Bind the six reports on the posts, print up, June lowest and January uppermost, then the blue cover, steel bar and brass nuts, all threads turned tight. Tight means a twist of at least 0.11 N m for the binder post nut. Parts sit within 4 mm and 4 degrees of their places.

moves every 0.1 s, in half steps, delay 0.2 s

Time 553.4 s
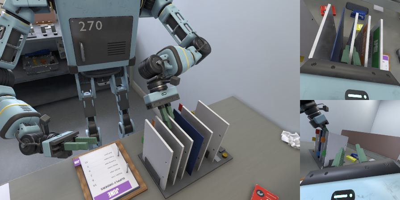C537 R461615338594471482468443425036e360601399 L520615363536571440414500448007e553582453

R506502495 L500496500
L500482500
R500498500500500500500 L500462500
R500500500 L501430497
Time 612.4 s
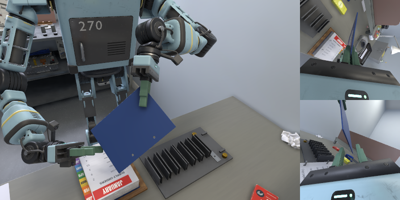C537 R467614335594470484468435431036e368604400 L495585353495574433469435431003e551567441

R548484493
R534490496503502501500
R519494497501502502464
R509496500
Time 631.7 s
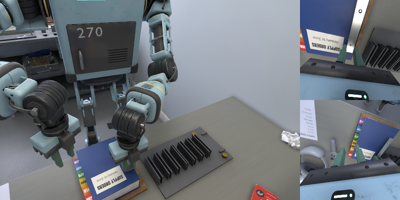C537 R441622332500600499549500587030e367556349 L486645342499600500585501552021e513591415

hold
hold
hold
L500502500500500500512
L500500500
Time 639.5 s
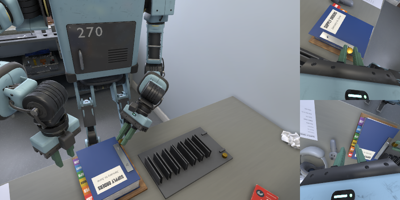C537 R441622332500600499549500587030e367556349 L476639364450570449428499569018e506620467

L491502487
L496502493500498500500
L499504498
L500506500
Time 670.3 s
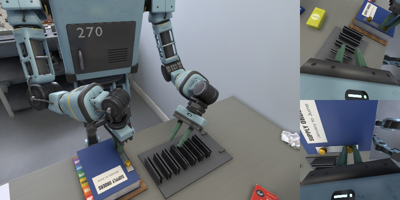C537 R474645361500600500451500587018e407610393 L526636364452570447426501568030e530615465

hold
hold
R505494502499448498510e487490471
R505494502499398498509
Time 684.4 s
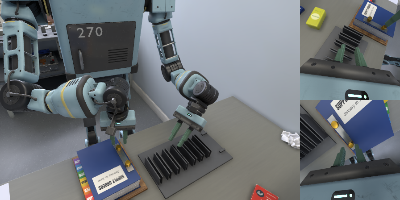C537 R475636361500600500406500466030e400593367 L526636364452570447426501568030e530615465

R510500481500386500500
R510500481501388502500
R511500478501388502500
R513500477500386500500
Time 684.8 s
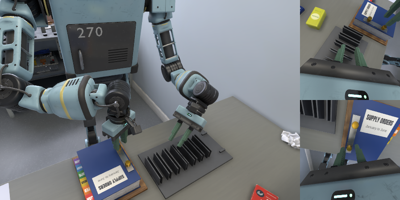C537 R477636357500600500464500407030e401585361 L526636364452570447426501568030e530615465

R513500477500386500500
R513500477500386500500
R514500479500388500500
R512500480501388502500
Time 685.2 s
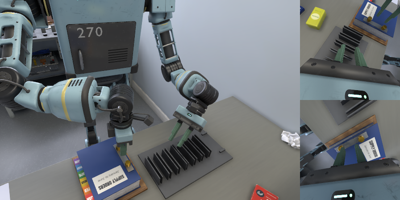C537 R480636352500600500546500411030e404578357 L526636364452570447426501568030e530615465

R512500480501386502500
R510500481500386500500e514470488
R510500484502386499500
R508498485500386500500
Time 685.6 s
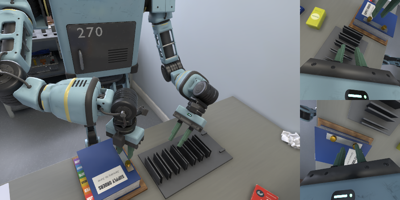C537 R483636348500600500597500476030e408572354 L526636364452570447426501568030e530615465

R506500490500386500500
R505500493500386500500
R502500495501386502500
R501500497501394502500
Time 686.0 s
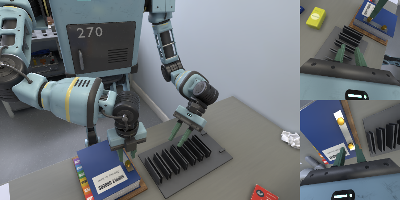C537 R485636345500600500582500557030e410568353 L526636364452570447426501568030e530615465

R501500497500434500500
hold
R498500501
hold
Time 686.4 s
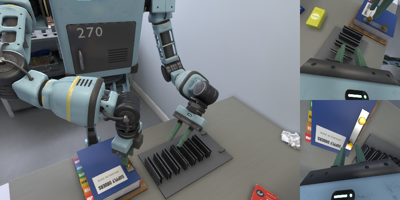C537 R485636345500600500534500594030e410566353 L526636364452570447426501568030e530615465

hold
hold
R500518500500496500497
R501534502502492499500
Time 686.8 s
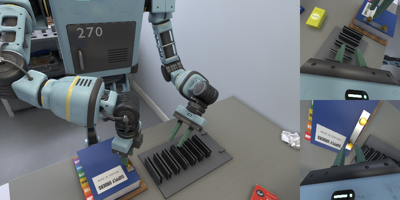C537 R485636345500600500534500594030e410566353 L526636364452570447426501568030e530615465

R501536502502492499500
R502528499500494500500
R501520502500496500500
R501510502500498500473
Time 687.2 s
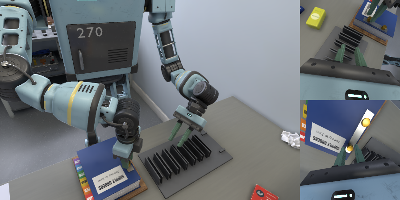C537 R485643345500600501529499596027e411569354 L526636364452570447426501568030e530615465

R500502500500498500500
hold
hold
R501502502500508500500e504494498
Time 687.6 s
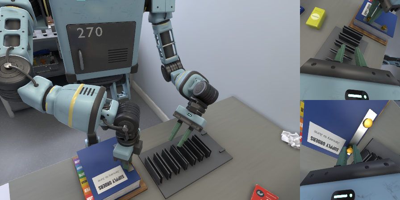C537 R485644345500600501528499596018e412570355 L526636364452570447426501568030e530615465

R501502502500550500500
R501502502500594500500
R501502502500616500500
R503502501498620501500
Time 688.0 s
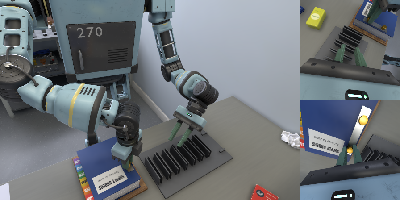C537 R485644345500600501560499580018e412570355 L526636364452570447426501568030e530615465

R503500501498620501500
R500500500499620498500e497514506
R500500500499620498500
R500500500498620501500
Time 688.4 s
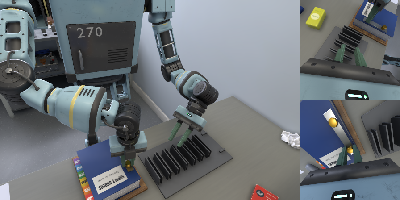C537 R485644345500600501600500504018e411574357 L526636364452570447426501568030e530615465

R500500500500620500500
R500500500500620500500
R501500502500620500500e500516509
R501500502500620500500
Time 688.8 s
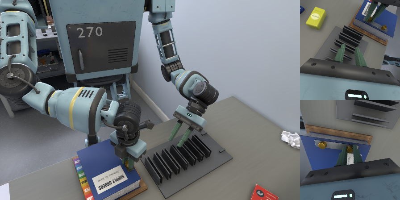C537 R485644345500600501556500417018e411579359 L526636364452570447426501568030e530615465

R501500502500620500500
R501500502500620500500
R499500503498618501500
R500500504498618501500e501520515
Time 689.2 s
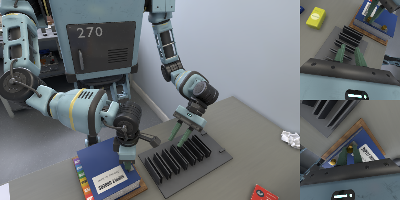C537 R485644345500600501481501402018e411583362 L526636364452570447426501568030e530615465

R502500504500620500500
R502500504500620500500
R502498504499618498500
R503498505499618498500
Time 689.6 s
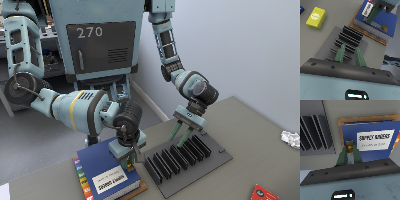C537 R485644344500600501411500454018e412588366 L526636364452570447426501568030e530615465

R503498505500620500500e508520523
R503498505500620500500
R505498504499618498500
R505498504499618498500
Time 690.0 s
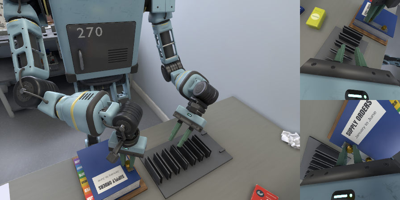C537 R485645344500600500409499541018e413593371 L526635364452570447426501568030e530615465

R505498504499620498500e515520528
R506498503499612498500
R506498503499570498500
hold
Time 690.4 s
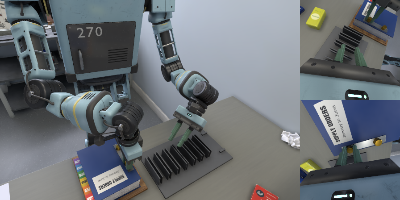C537 R485645345499600500473499596018e416597377 L526636364452570447426501568030e530615465

hold
hold
R506498503501450497510
R506498503501400497509
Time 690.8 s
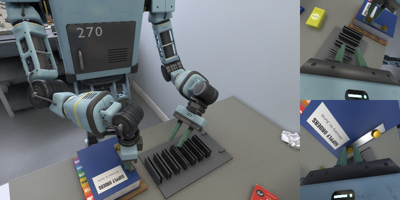C537 R485645345499600500483499599018e416598378 L526636364452570447426501568030e530615465

R503498501500380500500e484478465
R499500498500378500500
R499500498502380499500
R500500500502382499500
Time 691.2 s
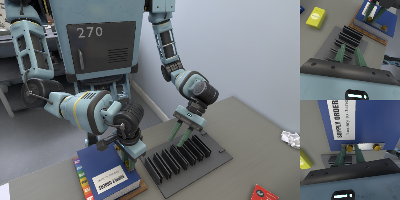C537 R485645345500600500411500546027e414594372 L526636364452570447426501568030e530615465

R500500500500380500500
R500500500500380500500e492472472
R500500500501382502500
R499500498501382502500
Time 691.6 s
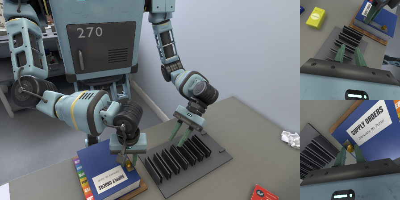C537 R485644345500600500405500469027e412589367 L526636364452570447426501568030e530615465

R500500500502380499500
R497500499502380499500
R499500498500382500500
R500500500501382502500
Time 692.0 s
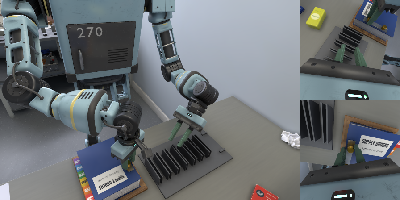C537 R485644345500600500464501407027e410584362 L526636364452570447426501568030e530615465

R500500500501380502500e502472483
R500500500500380500500
R500500500502382499500
R500500500503382501500
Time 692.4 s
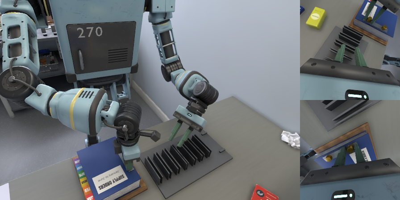C537 R485644345500600500560500420027e411579359 L526636364452570447426501568030e530615465

R499500498500380500500
R500500500500380500500
R498500501500380500500
R500498500500380500500e503478489
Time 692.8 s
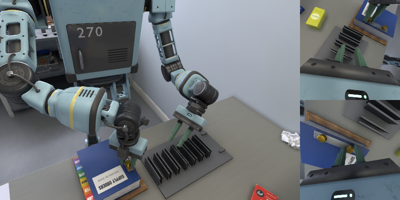C537 R485645345500600500599500485027e411575357 L526636364452570447426501568030e530615465

R500500500501382502500
R502500499503398501473
R500500500502480499500
R499500498499570498500
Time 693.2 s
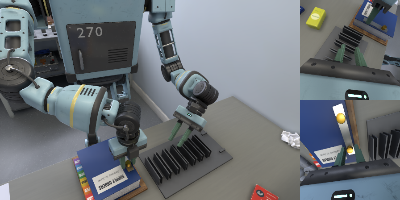C537 R485644345500600501576500564025e412571356 L526636364452570447426501568030e530615465

R500500500497612499500e497512504
R500500500500618500500
R501500502500618500500
R501500502500620500500
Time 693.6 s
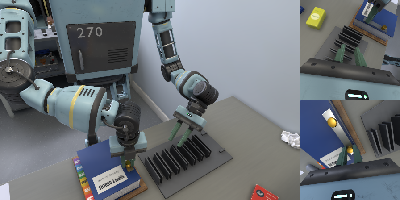C537 R485644345500600501600500503018e411574356 L526636364452570447426501568030e530615465

R501500502500620500500
R501498502500620500500e500516509
R501498502498620501500
R501498502498618501500
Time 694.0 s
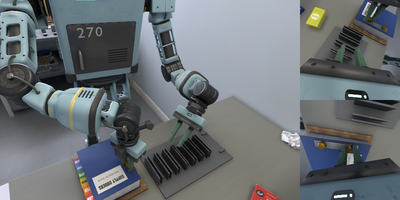C537 R485645345500600501564500423018e411578359 L526636364452570447426501568030e530615465

R501498502499618498500
R501498502499620498500
R501498502500620500500e502518512
R501498502500618500500
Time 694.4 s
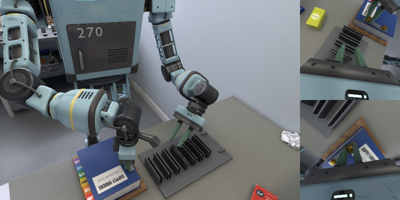C537 R485645345500600500480500402018e411583362 L526636364452570447426501568030e530615465

R502498504500618500500
R504498503500620500500
R504498503499620498500
R504498503497620499500e506518520
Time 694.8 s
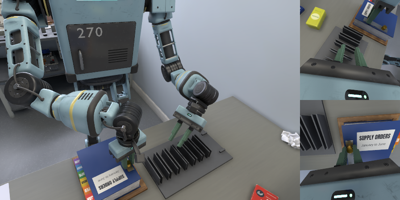C537 R485645345500600501407500464018e411588366 L526636364452570447426501568030e530615465

R504498503500618500500
R504496503500618500500
R504496503499620498500
R504496503499618498500
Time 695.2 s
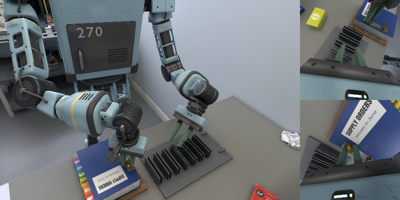C537 R485645345500600501409499541018e413593371 L526636364452570447426501568030e530615465

R504496503499618498500e514518527
R504496503499612498500
R504496503500570500500
R504496503500524500500
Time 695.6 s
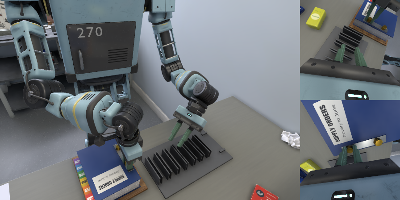C537 R485645345500600500472499596018e415597377 L526636364452570447426501568030e530615465

hold
hold
R504496503499450498510
R504496503502400499509
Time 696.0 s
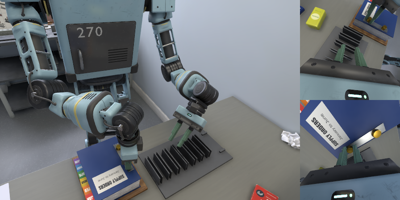C537 R485645345499600501483499599018e416598378 L526636364452570447426501568030e530615465

R504496503502380499500e486476464
R504498503502378499500
R504498503500378500500
R500498500500380500500
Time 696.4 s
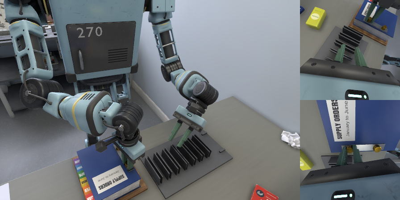C537 R485645345500600501417500556023e413594372 L526636364452570447426501568030e530615465

R497500499502380499500
R499500498502380499500e492472472
R499500498500382500500
R499500498501382502500
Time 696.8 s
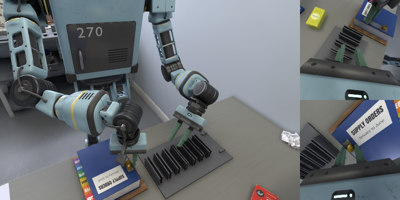C537 R485645345501600501405501470027e411588366 L526636364452570447426501568030e530615465

R500502500501380502500
R499500498500380500500
R497500499500382500500
R498500501502382499500
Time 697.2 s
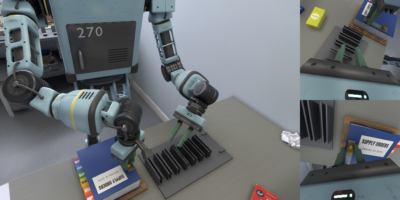C537 R485645345500600500475500403027e411584362 L526636364452570447426501568030e530615465

R500500500503380501500e500474482
R500500500500380500500
R500498500500382500500
R500498500500382500500
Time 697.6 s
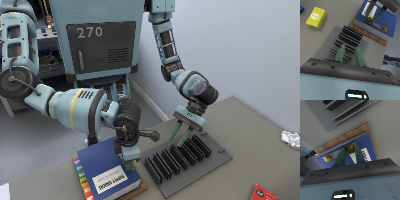C537 R485645345500600500560500420027e411579359 L526636364452570447426501568030e530615465

R499500498500380500500
R500502500501380502500
R500500500501380502500
R502498499502380499500e503476489
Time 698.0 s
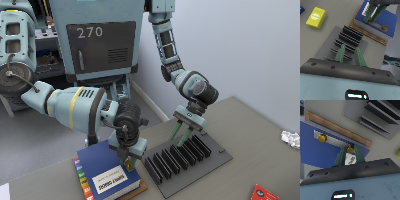C537 R485645345500600500600500497027e411575357 L526636364452570447426501568030e530615465

R499500498502382499500
R500500500500398500473
R498500501500480500500
R501498502500570500500
